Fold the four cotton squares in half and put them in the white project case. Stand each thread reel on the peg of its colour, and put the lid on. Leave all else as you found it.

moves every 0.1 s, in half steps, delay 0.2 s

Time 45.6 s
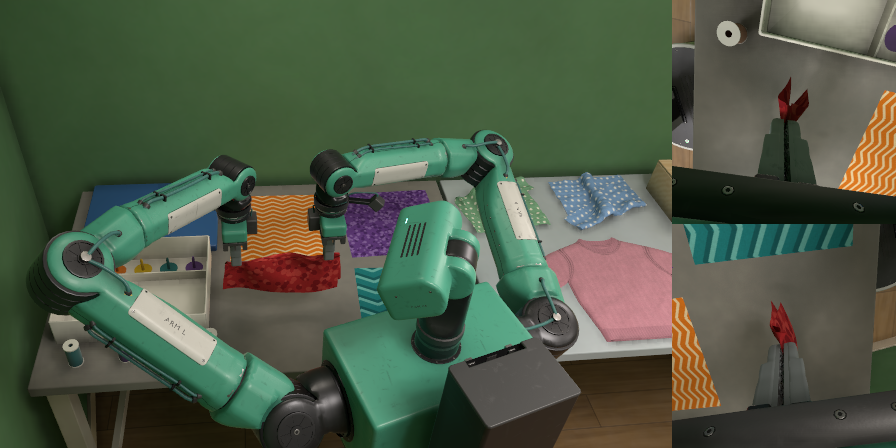C541 R509741497500600500515500401002e592701536 L461742490500600499485501599002e415671411

L504498499
R506500501 L507498503500502502500 B500500502
R513500504500502500500 L512498508 B500501506
R521498506500504500500 L519498513500504500500 B501501510
R525498506500506500500 L523498516500506500500 B501502514
R528498509500508500500 L528498521500506500500 B501502517
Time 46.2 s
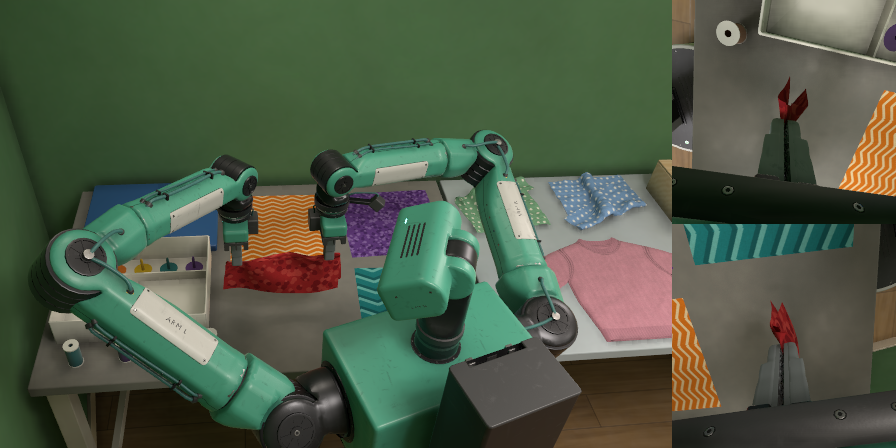C541 R509741498500600499515499401002e592702536 L461742490499600499485501599002e416671411

R532498510500508500500 L531498523502508500500 B501502518
R535498512500508500500 L533498525502508500500 B501502520
R535498514500508500500 L535498526500508500500 B501503521
R535498512502508500500 L533498527500508500500 B501503520
R532498510502508500500 L531498525500508500500e505510542 B501502519
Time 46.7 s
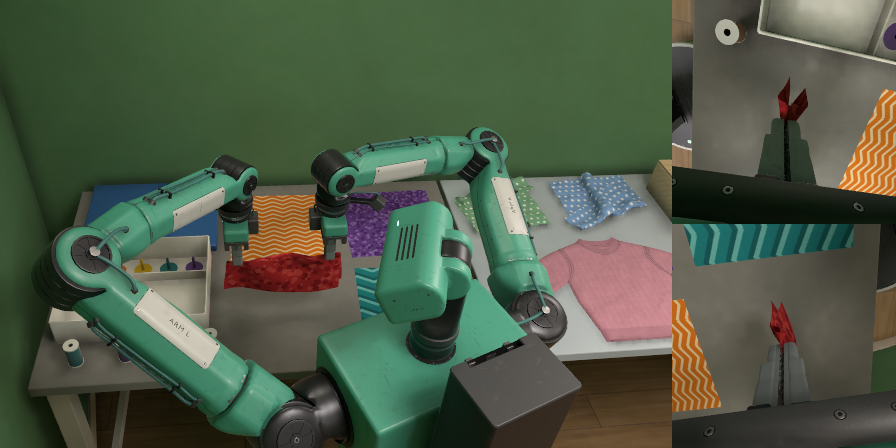C541 R509741498500600499514499401002e590702540 L461742490499600500485500599002e418668410

R530498509500508500500 L530498521500508500500e487532543 B501502518
R526500510500506500500 L526498518500506500500e481540540 B501502516
R519500507500504500500 L519500515502504500500e482538534 B500502512
R515498503500504500500 L514500510502504500500e486532525 B500501509
R510498500 L509498505e493520516
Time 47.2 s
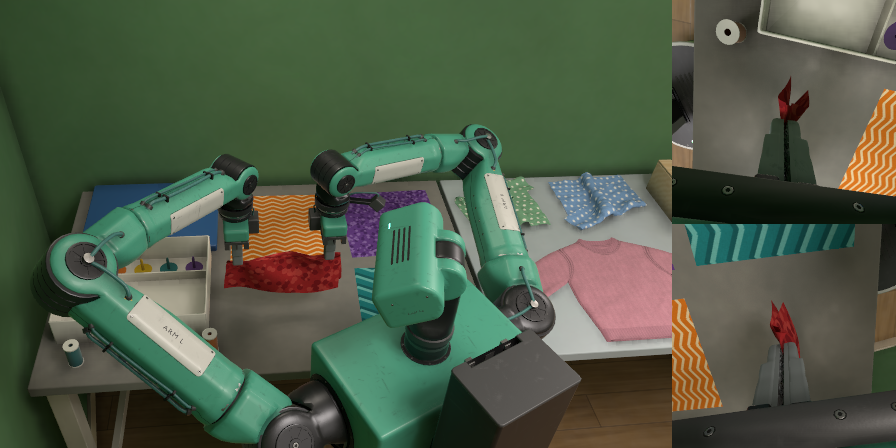C541 R509741498500600500514500401002e587703544 L461742491499600499485500599002e416673411

R506498499
hold
hold
L502498498
hold
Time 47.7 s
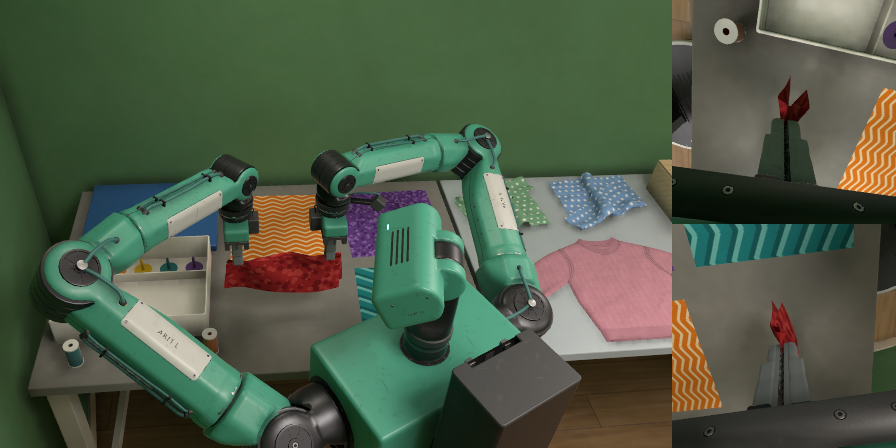C541 R510741498500600500514500401002e587703545 L461742491500600500486500599002e414677412

hold
hold
hold
R495494497 L495494497
R489488494 L489488496
R478480492 L478480492
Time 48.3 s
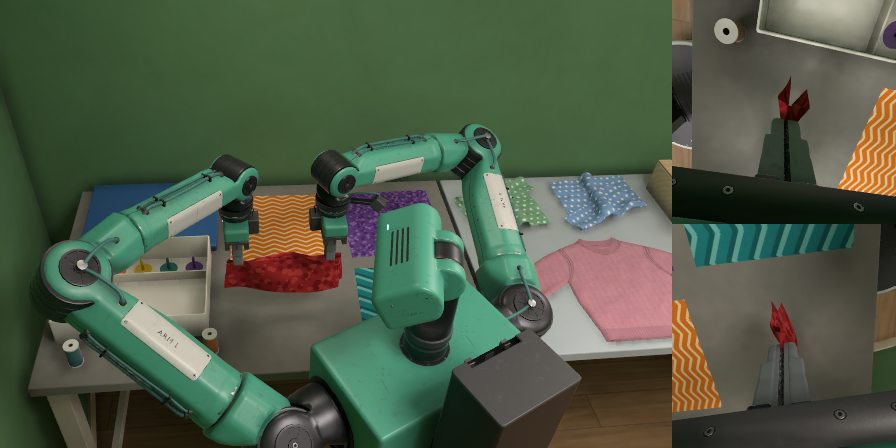C541 R509741498500600500514500401002e587703545 L461742491500600500486500599002e414677412

R468474490 L470474489
R457476485 L457474487500502500500
R449480485500502500500 L449480487
R441488486 L443488488
R439496487 L439494489
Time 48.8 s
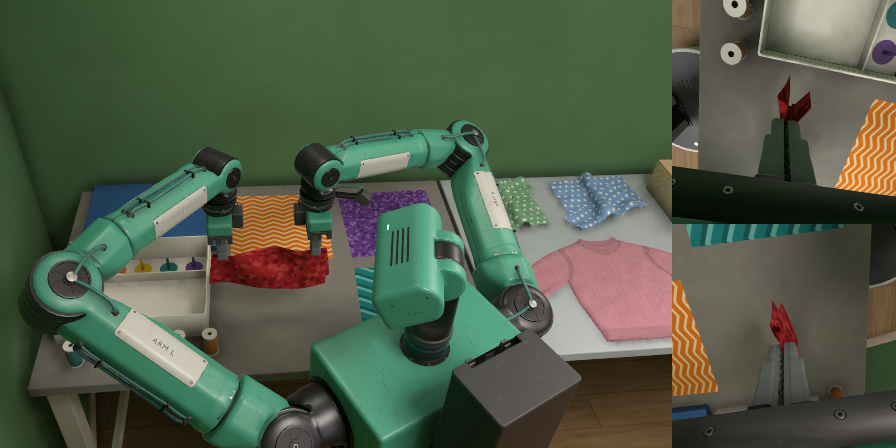C541 R500736495500600500514500401002e579700542 L452736488500600500487500599002e412677406

R439500487 L437496489500502500500e479526475
R439498487500502502500 L439498489
R439498487e447494477 L439500489
R439500487e446490473 L439498489
R439500489e446498473 L439498489
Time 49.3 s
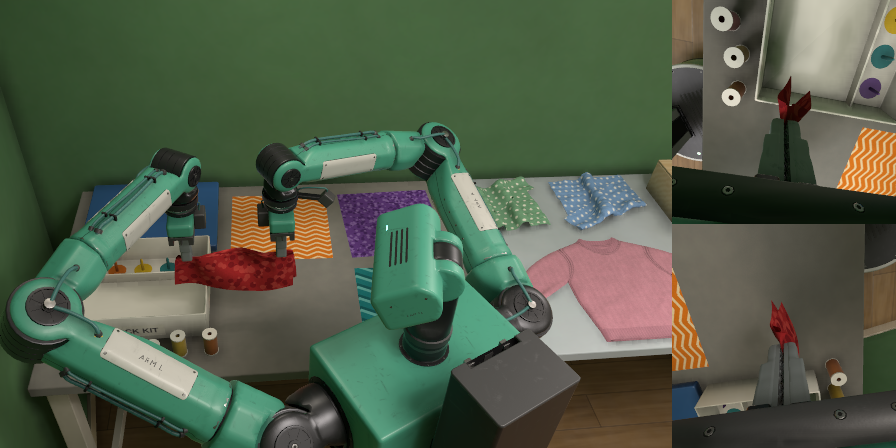C541 R482735492500600500512500401002e563698537 L435736485500600500488500599002e407682398

R439500489e446504473 L439498489
R439500489500502502500e448502471 L439498490500502500500
R441498486 L439498490
R441498486 L439498489
R439500487 L439498489500502502500
